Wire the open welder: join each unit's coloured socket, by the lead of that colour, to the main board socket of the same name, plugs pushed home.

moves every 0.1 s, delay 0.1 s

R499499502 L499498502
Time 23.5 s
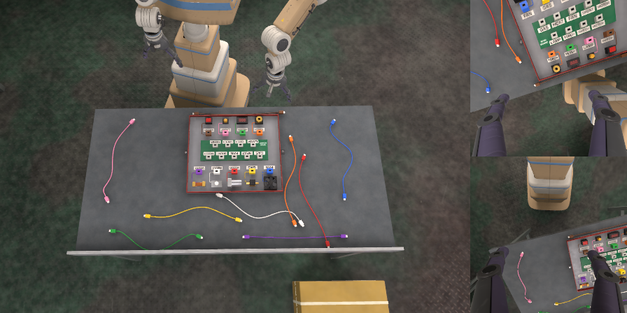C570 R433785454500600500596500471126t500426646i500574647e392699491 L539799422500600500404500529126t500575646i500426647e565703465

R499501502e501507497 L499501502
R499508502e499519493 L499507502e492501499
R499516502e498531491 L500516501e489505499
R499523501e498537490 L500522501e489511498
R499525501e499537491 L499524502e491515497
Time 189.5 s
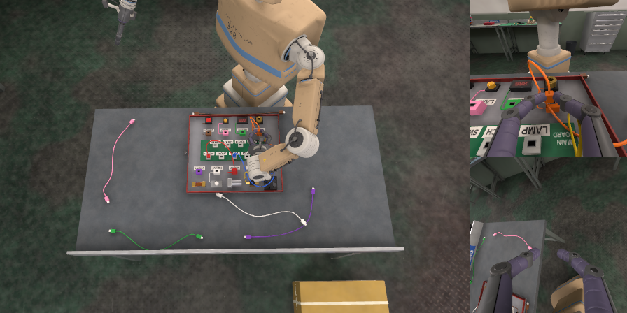C570 R385789483456581460492541591027t500478646i500522647e418729564 L528845404501540592600498500008t500514646i500489646e561773362

L505498501
L505499501
L503500502
L501501503
L500502503
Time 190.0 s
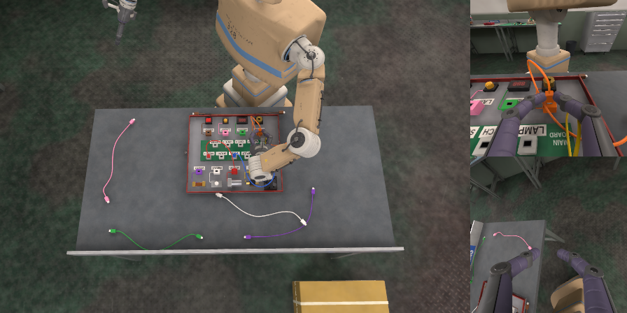C570 R385789483456581460492541591027t500478646i500522647e418729564 L529845404501540592600498500008t500514646i500489646e562774362

L501504502
L501505502t500484493i500522489
L501507502t500481491i500525486
L501508501t500478489i500528484
L501508501t500476488i500532481
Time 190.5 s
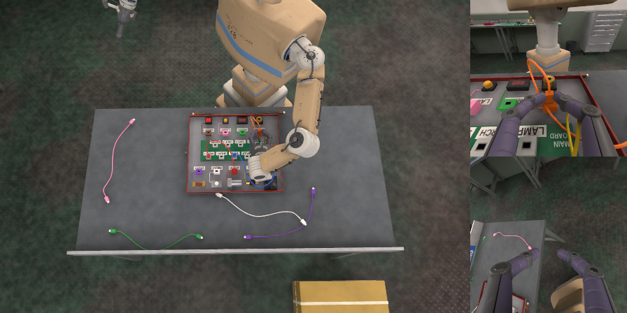C570 R385789483456581460492541591027t500478646i500522647e418729564 L529847405501539592600498500008t500514646i500490646e561775362

L501508502t500474486i500535478
Lt500473485i500536477
hold
hold
R503500499500501499500 L501503501t500476487i500532480
R505502499 L501500501t500488494i500516491
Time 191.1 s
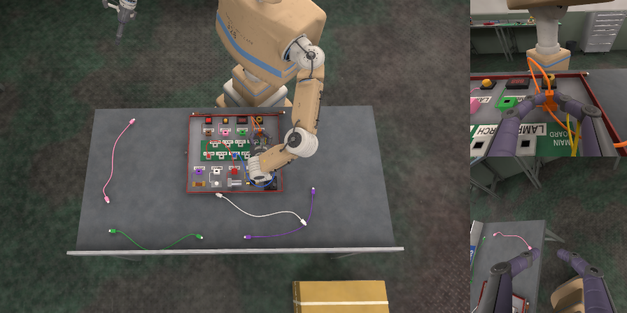C570 R385789483456581460493541591027t500478646i500522647e418729564 L529848404501539592600498500007t500514645i500490645e560775363

R507503498500502498500 L501499501t500503499i500496499
R508503498500502497500 L502499501t500508500i500489501
R508504497500502496500 Lt500509501i500487502
R509504497500502497500 L502496499i500489502
R509504498500502497500 L502486493499500500500t500502501i500496501
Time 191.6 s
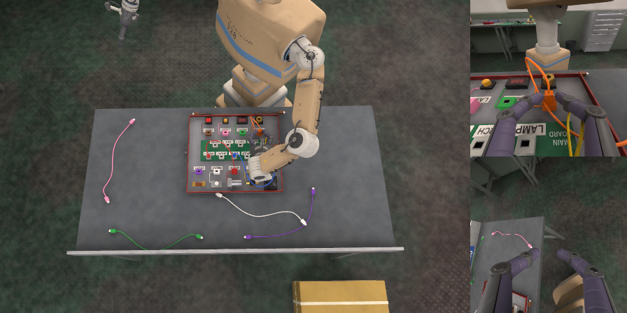C570 R388792482459583462498541591027t500478646i500522647e418728561 L530848404501540592600498500025t500522646i500480646e561775362

R509505498500502497500 L501475486497500500500
R508505498500503496500 L500464480492500500500t500499500i500501500
R508504498501503496500 L500455476486500500500i500501500e518456497
R509504498501502497500 L501450478482501500500e522450498
R509505498500502497500 L501452485482502500500e518454503
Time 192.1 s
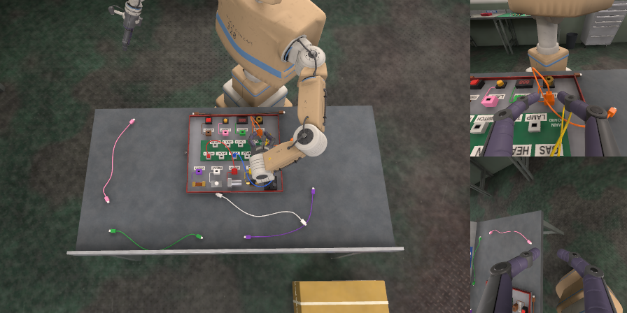C570 R393795480463586465505540592027t500478646i500522647e417727558 L530831394500554584600499501028t500522646i500478647e570756360

R508505498500502497500 L498459491484506503500e508462505
R507505498500502497500 L495470495487510506500e497469506
R507505498500503497500 L493480497490513507500e488474506
R508505497500503496500 L492485497492516508500e483477506
R509504498500502496500 L492490498493516508500e482481506
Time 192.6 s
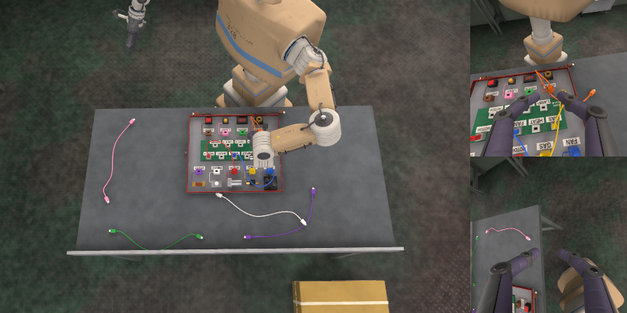C570 R397798479466588466511539591027t500478646i500522647e417727554 L528815389506574567599506485027t500522646i500478647e571740363

R509504498500502497500 L493492499493516508500e484486505
R508504498500503497500 L494493499494516508500
R508504497500503497500 L493494499494517508500
R508504497500502497500 L493495499494517508500
R509504498500502497500 L493495499494517508500
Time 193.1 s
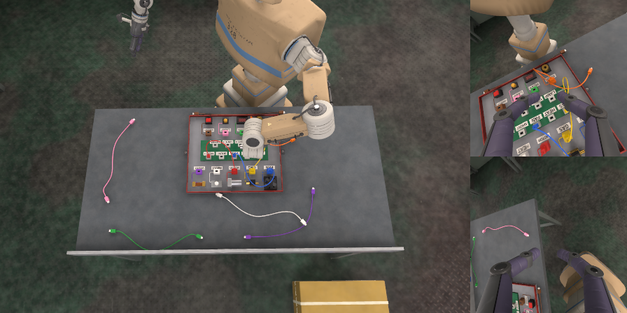C570 R401801477470590468518538591027t500478646i500522647e416727551 L524812387513583554587516454027t500522646i500478647e564733366

R509504498500503497500 L493494498494516507500
R509504498500503497500 L494494497494516507500
R509504498500502497500 L494494497494517507500
R509504498500502497500 L494494497494517507500
R509505498501503497500 L493494496494517507500
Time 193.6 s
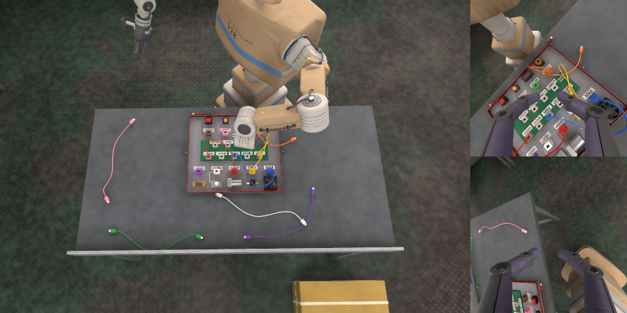C570 R405804475473591470524537590027t500478646i500522647e416727547 L520810385517590540566520428027t500522646i500478647e560727369

R509505497501503497500 L494494495494518507500e491487509
R508504497500502497500 L495494495494517506500
R508504498500502497500 L495494495494517505500
R509504499500503497500 L495494494494517505500
R509504498500503497500 L495494493494518505500
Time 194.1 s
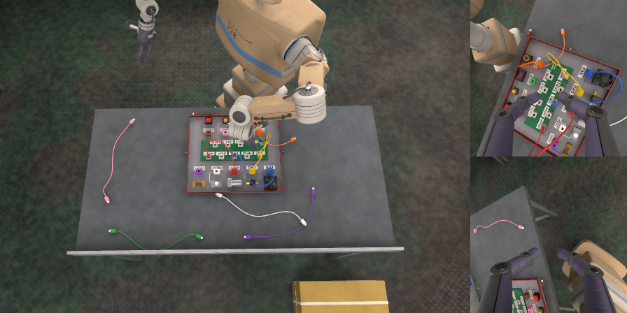C570 R409807474477593472531534589027t500478646i500522647e415727543 L516807381517595525537517409027t500522646i500478647e557721373

R509504498500502497500 L495494493494518505500
R509504498500502496500 L495494493494518505500
R509504498500503497500 L496494493494518504500
R509504498500503497500 L495493492493518504500
R508504498501503497500 L495493491494517504500
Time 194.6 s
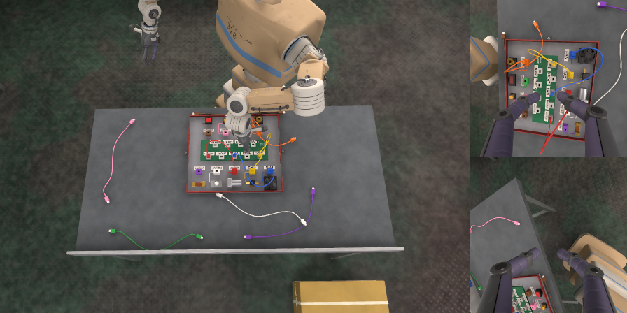C570 R414810472481594473537532587027t500478646i500522647e415728540 L513805376514599508504508400027t500522646i500478647e556717377

R508504498501503497500 L496493491494518504500
R509504498500503497500 L496493491494518504500
R510504498500502497500 L496493492493518503500
R509504498500502497500 L496493492493517503500
R508504498500503497500 L496493491493518503500
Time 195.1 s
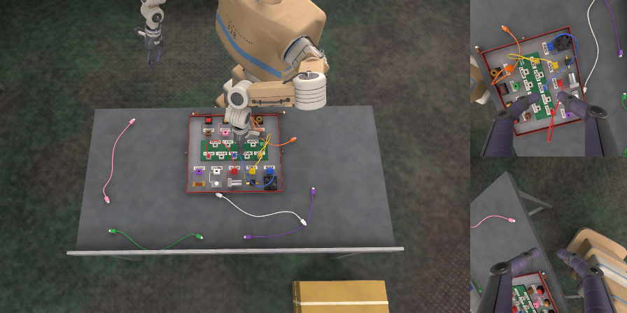C570 R418813471485596475543529586027t500478646i500522647e414729537 L510801371508599493471496404027t500522646i500478647e557714379

R509504498500503497500 L496493490494518503500
R509504498500503497500e501500493 L496493491493518503500
R509504499501502497500 L496493491493518503500
R509504499501502497500 L496492491493518503500
R509505498500503497500 L496493491493518502500e506504495
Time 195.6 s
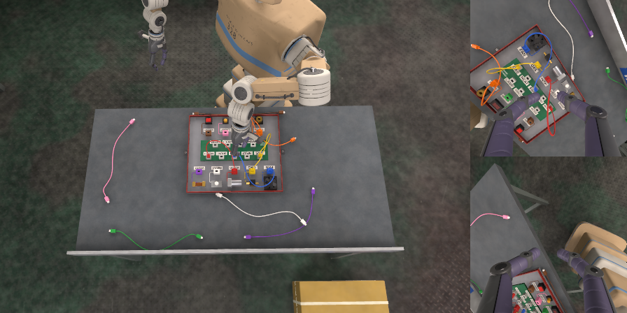C570 R423816470489597477549525584027t500478646i500522647e414729534 L507798365498598480441483421027t500522646i500478647e561712380

R508505499500503497500 L496493492493517502500
R507504499500503497500 L496493492493517502500
R508504499500503497500 L496493492492518502500
R508505499500503497500 L496493492492518503500
R508504499501503498500 L496493492492518503500e511508492
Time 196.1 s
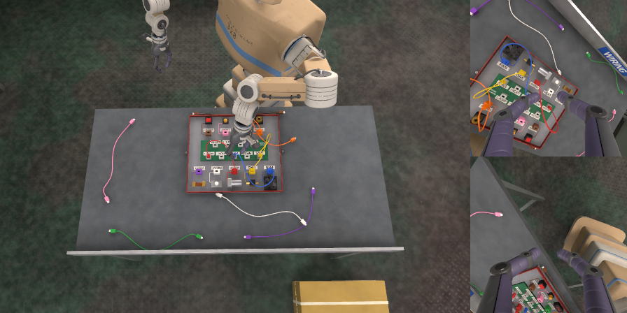C570 R427819469493597478555522581027t500478646i500522647e414731531 L504795359487594469420471447027t500522646i500478647e566713378

R508504498501503498500 L496493492492517502500e511510491
R508505498500503497500 L497494492493517502500e511508494
R507505499500503497500 L496494493493518502500
R507504499500503497500 L496493493492518502500
R507504499500502497500 L497493493492517502500e514511492
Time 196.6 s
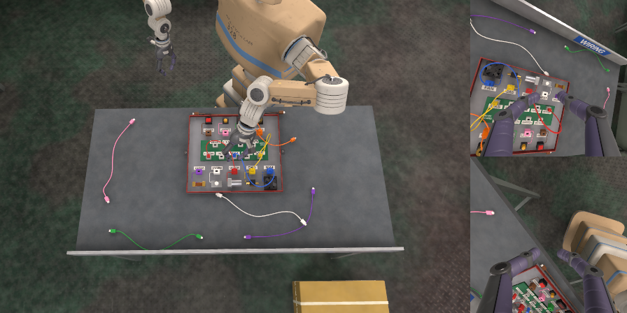C570 R430822467497598479560519578027t500478646i500522647e414733528 L501792355472589464409463480027t500522646i500478647e574717375

R507505499500503497500 L496493492492517502500e514516490
R507505499500503498500 L496493492492517502500e514519489
R507504499501503498500 L496494492492517502500e515516492
R506503499501502498500 L497494494494514502500e513511495
R504503500500502498500 L498495496495511501500e509511495
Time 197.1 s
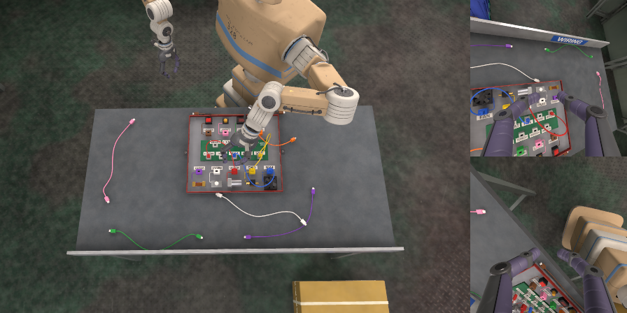C570 R434825466500598480565515575027t500478646i500522647e413735526 L499789350458583463409460512027t500522646i500478647e581724371

R502501501 L499496499497506501500
L500498501
hold
hold
hold
hold
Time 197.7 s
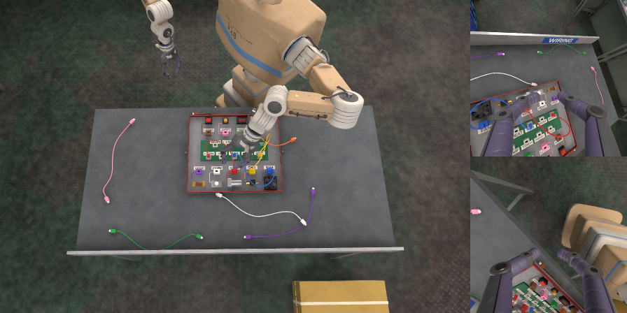C570 R435826466501598480566514574027t500478646i500522647e413736525 L498788349453581464412459523027t500522646i500478647e584727370

L500498503
hold
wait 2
L501499501 B500500502
B500500506
B500500513
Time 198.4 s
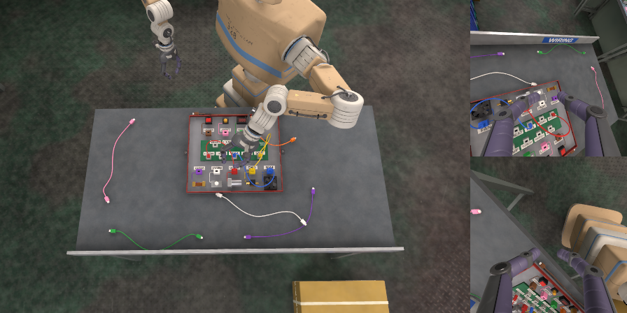C570 R435826466501598480566514574027t500478646i500522647e413736524 L499788349454581463411459522027t500522646i500478647e585727370

B500500520
B500500527
B500500533
B500500540
B500500546
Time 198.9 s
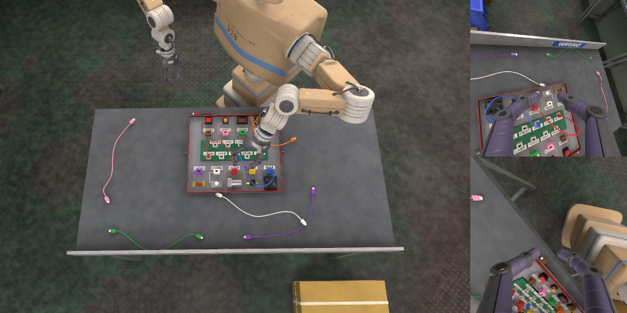C570 R438826457503598480558514580027t500478646i500522647e410736512 L512788346457581459410459514027t500522646i500478647e597727377

B500500553
B500500558
B500500563
B500500568
B500500571
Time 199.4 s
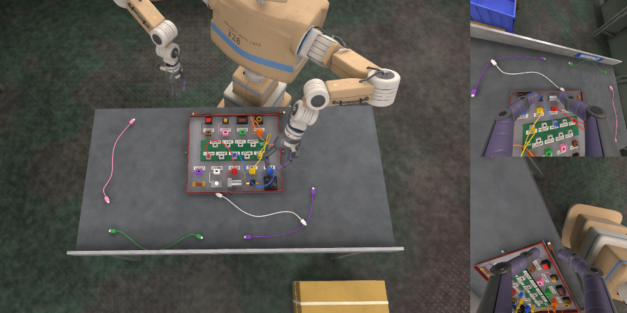C570 R447826438507598481540514590027t500478646i500522647e408736485 L543788346467581451409459494027t500522646i500478647e621727395

B500500576
B500500579
B500500580
B500500585
B500501583
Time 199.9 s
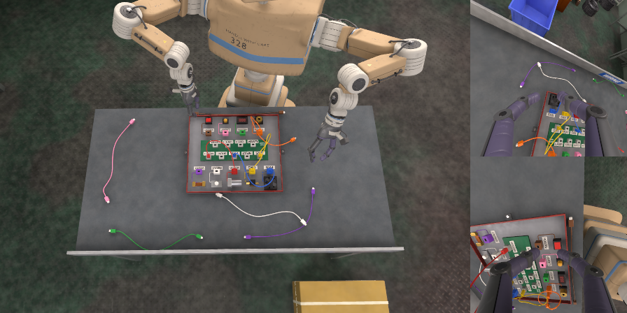C570 R466826416512598484512514598027t500478646i500522647e416736449 L585788356482581444414459468027t500522646i500478647e645727426

B500501584
B500500587
B499500587
B499500585
B500500583
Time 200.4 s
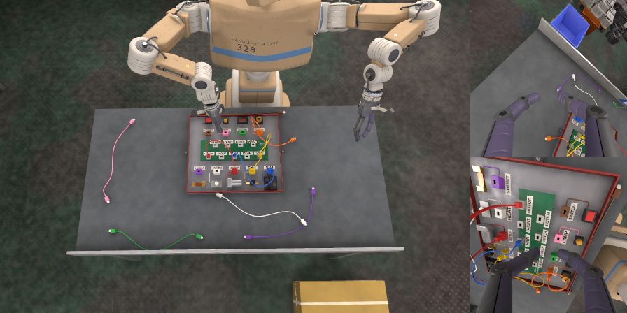C570 R493826400517598489481514597027t500478646i500522647e435736415 L625788380501581441429459443027t500522646i500478647e660727465

B500500580
B500500580
B500500576
B500500572
B500500566
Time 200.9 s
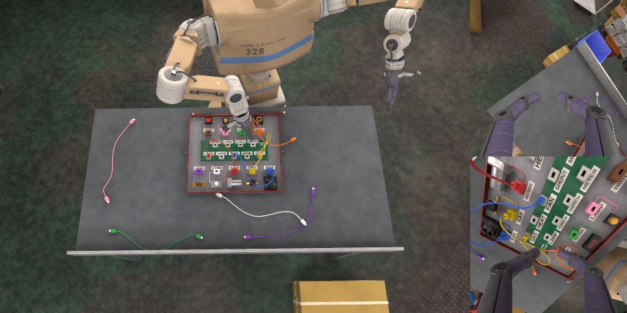C570 R521826393519598494454514587027t500478646i500522647e460736391 L653788412518581444448459425027t500522646i500478647e662727503

B500500563
B500500559
B500500552
B500500546
B500500539
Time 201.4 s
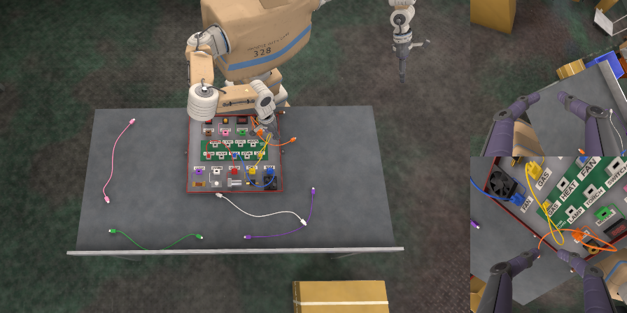C570 R543826393520598499436514575027t500478646i500522647e483736379 L667788441530581449466459415027t500522646i500478647e657727530

B500500534
B500500527
B500500520
B500500513
B500500506
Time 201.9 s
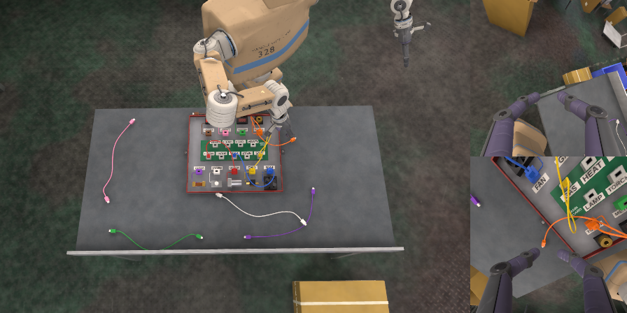C570 R553826395520598501428514568027t500478646i500522647e493736375 L672788455535581452475459412027t500522646i500478647e653727542

hold
hold
R507508503503504500500
R515519505506507501500
R521528505508511501500
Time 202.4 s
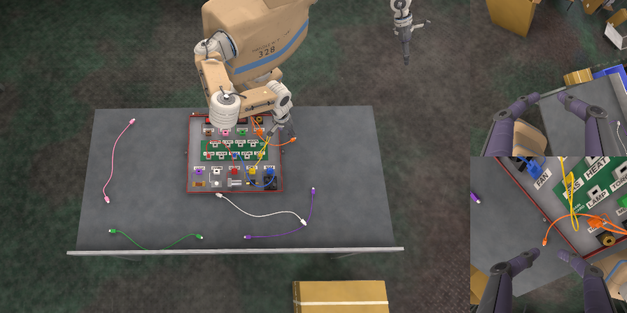C570 R555828396520598503430512571027t500478646i500522647e497739375 L672788456535581453475459412027t500522646i500478647e653727542

R523532504509513501500
R518528503508512501500
R511520502506510500500
R505511500
hold
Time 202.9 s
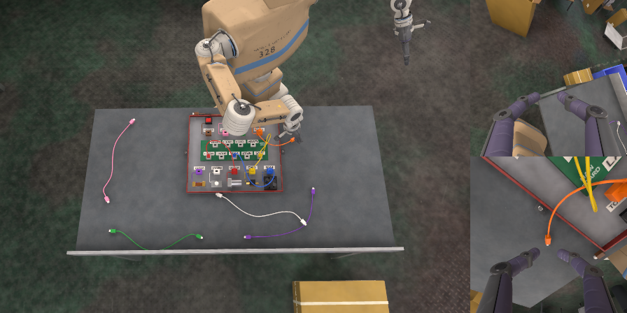C570 R565843398519597513446500584027t500478646i500522647e505750374 L672788456535581453475459412027t500522646i500478647e653727542

hold
hold
hold
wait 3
R500510501502502497500
R500522501503503495500
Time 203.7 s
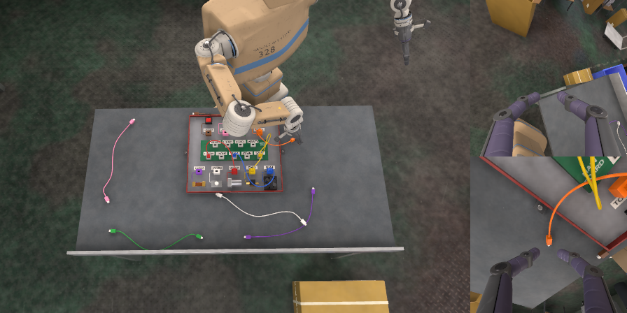C570 R566845398521597513447500585027t500478646i500522647e504752374 L672788456535581453475459412027t500522646i500478647e653727542

R499525500502502496500
R499521500
R499515501500500499500
R499509501
hold
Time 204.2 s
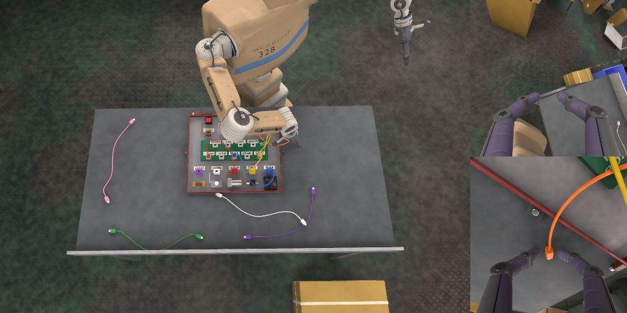C570 R566855398524596515448500585027t500478646i500522647e503760373 L672788456535581453475459412027t500522646i500478647e653727542

hold
Rt500506500i500495500
hold
R499500500t500506500i500494500
R499500500t500506500i500494500
Rt500506500i500494500
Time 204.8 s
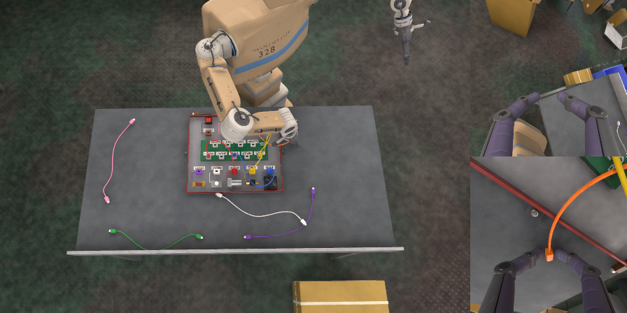C570 R566855398525596515448500585018t500484646i500518647e503760373 L672788456535581453475459412027t500522646i500478647e653727542

Rt500506500i500494500
Rt500506499i500493499
Rt500506500i500493499
Rt500502499i500496498
Rt500510495i500481492
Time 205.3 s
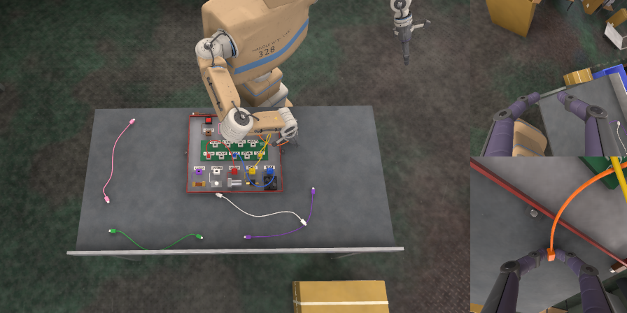C570 R566855398524596515448500585009t500491647i500516648e503760373 L672788456535581453475459412027t500522646i500478647e653727542

Rt500519488i500467482
Rt500526484i500460475
hold
Rt500520489i500468483
Rt500514493i500477489
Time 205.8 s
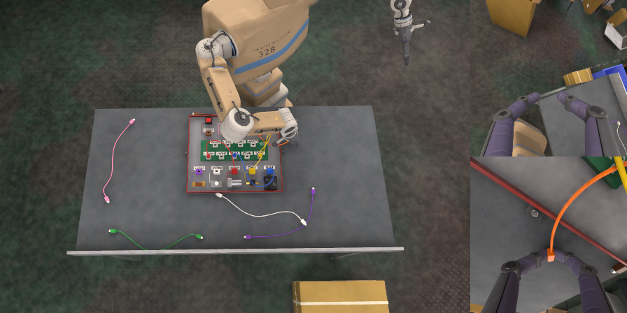C570 R566855398525596515448500585004t500492645i500513646e503760373 L672788456535581453475459412027t500522646i500478647e653727542

Rt500511495i500481492
hold
hold
R495487501500501501500e499489500
R490473502501501502500e496479499 Le500500497
R481463505501502505500
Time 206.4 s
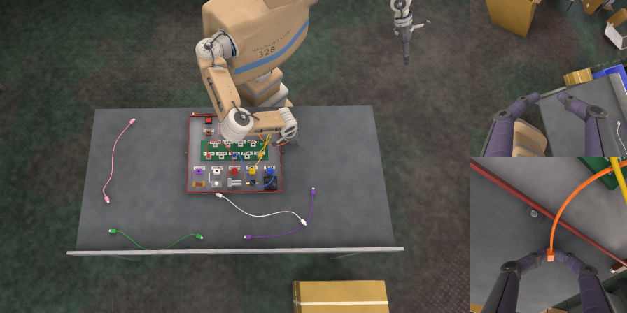C570 R565854398524596515448500586005t500492646i500514646e503759373 L672788456535581453475459412027t500522646i500478647e653727542

R472460507502504509500t500515492i500477489
R465460508502505511500t500517491i500474487
R462463509503505513500t500520489i500470484
R459466510503506514500t500522487i500467481
R458468510503506514500t500524486i500463478
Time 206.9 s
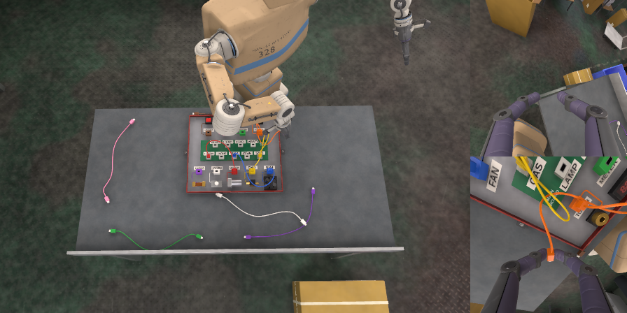C570 R549832402508598517456489589005t500492645i500514646e494742373 L672788456535581453475459412027t500522646i500478647e653727542

R456470511502506514500t500525484i500462476e487477505
R456472511502506515500t500525485e487478505
R463477509502506513500e490484505
R473483507502504510500e494487505
R485491504e498491504
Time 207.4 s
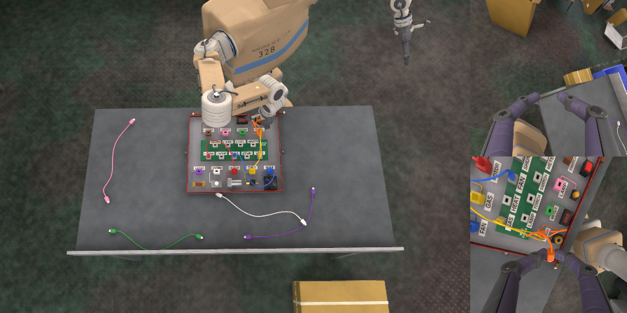C570 R527819407488597520471478593004t500493645i500513646e487731376 L672788456535581453475459412027t500522646i500478647e653727542

R494496502501501502500
Rt500519489i500469483
Rt500514493i500477489
Rt500511495i500481492
hold
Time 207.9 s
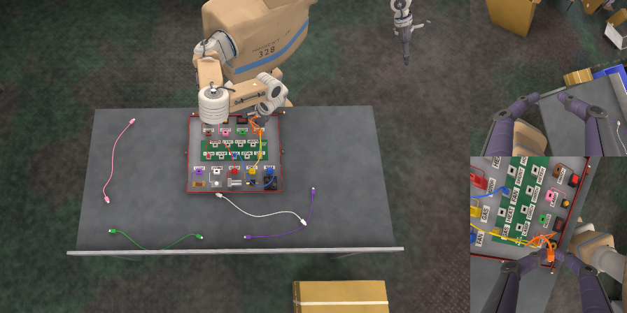C570 R525817407485597521473476593005t500492645i500514646e486730376 L672788456535581453475459412027t500522646i500478647e653727542

R499500501
hold
hold
R499499501
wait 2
B501499504
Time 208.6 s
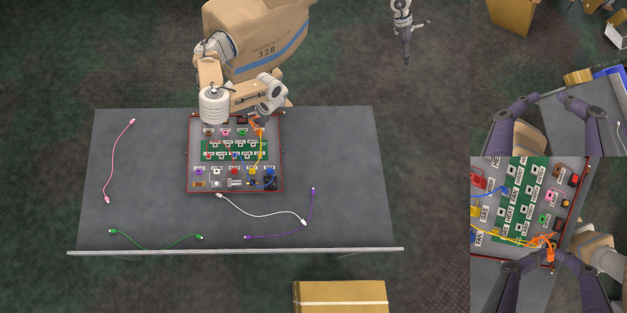C570 R525817407485597521473476593005t500492646i500514647e486730376 L672788456535581453475459412027t500522646i500478647e653727542

B503497516
B506494532
B509491548
B511489558
B513487567
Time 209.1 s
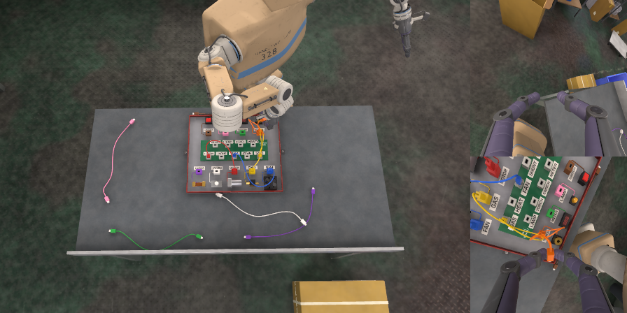C570 R536817402483597519461476589005t500492646i500514647e502731366 L675788470541581458487459410027t500522646i500478647e645727552

B514487569
B513488564
B511489558
B509491547
B506494532
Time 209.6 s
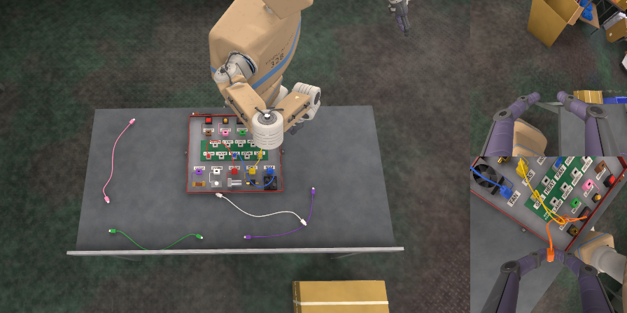C570 R554817397479597515443476579005t500492646i500514647e525731355 L676788492549581467506459409027t500522646i500478647e630727566

B503498515
hold
hold
hold
hold
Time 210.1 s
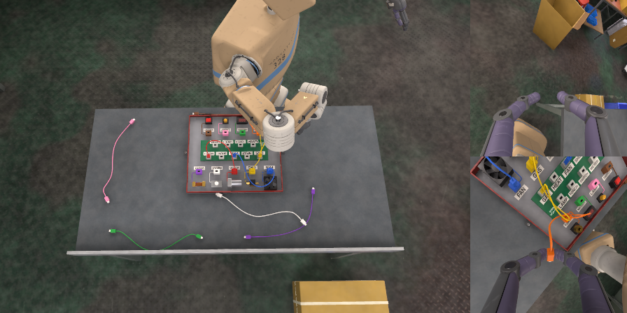C570 R557817397478597514440476576005t500492646i500514647e533730353 L675788497551581469510459409027t500522646i500478647e626727570

R488495499499502504500
R477491498497505508500e495490502
R469489497496507511500e494485505
R466489498495509513500t500512494i500482492e496489504
R471492499495510514500t500515493i500478490e503496504
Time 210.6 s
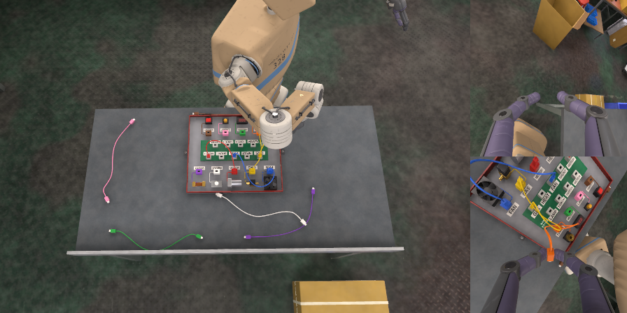C570 R546813396466593511452472583005t500492646i500514647e531726354 L675788497551581469510459409027t500522646i500478647e626727569

R478497500495510515500t500517491i500474487
R488504502494510515500t500516491i500475488
R495510505493511514500t500512494i500482492
R500515509493511513500
R501518512493511513500
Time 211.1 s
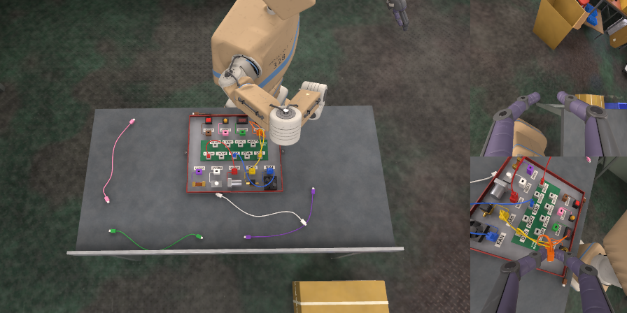C570 R540816398445583510476473593005t500492645i500514647e542730359 L676788497550581469510459409027t500522646i500478647e626727569

R498520513493510513500
R493521513492509513500
R485521510492509513500
R476521506492509513500
R465519496492508513500
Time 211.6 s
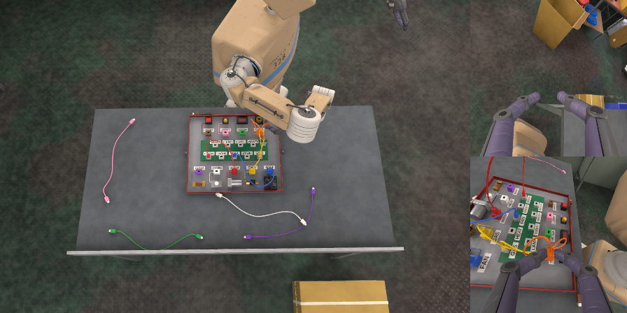C570 R534827403427568510499484599005t500492645i500514647e555745364 L676788497550581469510459409027t500522646i500478647e626727569

R457518486492506513500
R455517479493505511500e492520487
R457516476494504509500t500513494i500479491
R465513478495503507500t500516492i500475488
R474509483496502505500t500518491i500471485
